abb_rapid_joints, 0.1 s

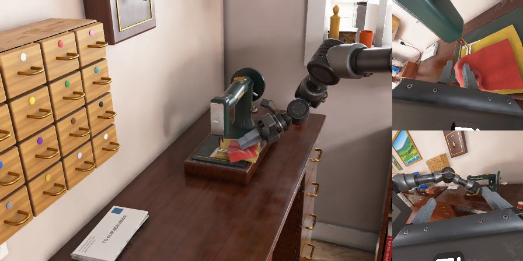R joints 41 42 -15 137 -53 6 -87, 431 -97 438, 21 97 -7, 97 -22 -7, 110. L joints 81 12 -141 51 -84 -27 -13, 621 499 104, 17 89 -43, 46 -45 -76, 26. Torso joints 758. Camera -546 1105 743, 85 -33 -41, -37 -93 -4
T_ROB_R: MoveAbsJ [41.5,41.8,-14.9,136.6,-53.3,6.3,-87.1], vmax, fine, tool0;
T_ROB_R: g_MoveTo 110.0;
T_ROB_L: MoveAbsJ [81.3,12.4,-140.9,51.5,-83.8,-27.0,-12.6], vmax, fine, tool0;
T_ROB_L: g_MoveTo 25.7;
Set_torso [758.4];

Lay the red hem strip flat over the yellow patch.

T_ROB_R: MoveAbsJ [41.5,41.8,-15.0,136.6,-53.3,6.2,-87.0], vmax, fine, tool0;
T_ROB_L: MoveAbsJ [82.3,13.2,-140.0,53.7,-83.6,-27.7,-10.7], vmax, fine, tool0;
